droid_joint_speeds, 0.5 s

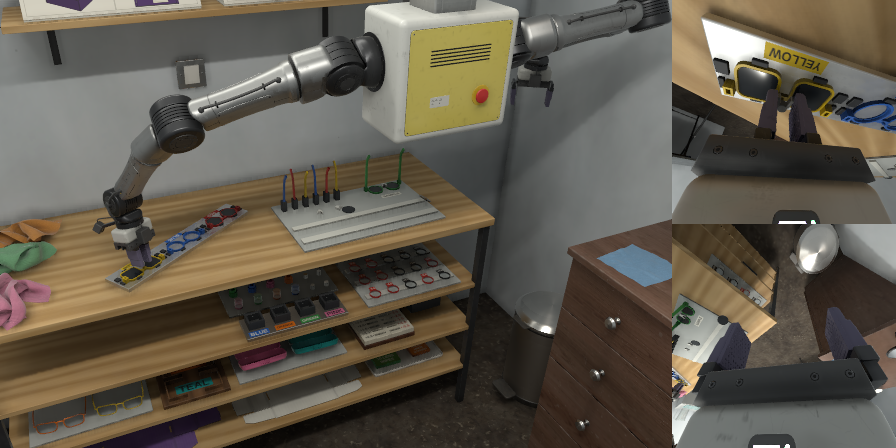R joints 53 111 -79 129 85 -64 56, 241 -520 306, 0 0 -100, -57 -82 0, 94. L joints 28 77 -80 59 110 -50 11, 248 707 43, -16 -8 -98, 62 -78 -4, 18. Torso joints 498. Base. Camera -1198 810 959, 78 -36 -51, -42 -91 0

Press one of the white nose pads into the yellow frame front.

[0.00, 0.00, 0.00, 0.00, 0.00, 0.00, 0.00, 0.00, -0.12, 0.14, -0.02, 0.27, -0.02, 0.45, 0.28, 0.86, 0.000, 0.000, 0.000, 0.000]
